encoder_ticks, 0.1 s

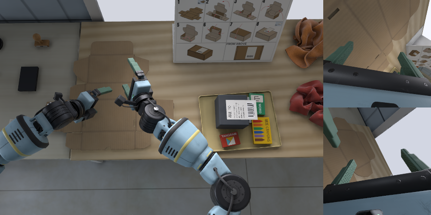R joints 117 31 -92 81 31 -27 -3, 770 -95 169, 84 42 -34, 46 -26 85, 110. L joints 115 20 -88 72 76 -50 99, 701 18 82, 46 -43 -78, 52 -58 63, 110. Torso joints 343. Base. Camera 411 -213 1023, 27 0 -96, -1 -100 0
3375,2400,1001,2966,2397,1738,2011,110,3352,2270,1051,2872,2914,1482,3173,110,343,0,0,2048

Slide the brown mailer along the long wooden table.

3369,2358,1003,2948,2495,1606,2168,110,3354,2270,1052,2872,2915,1481,3173,110,342,0,0,2048
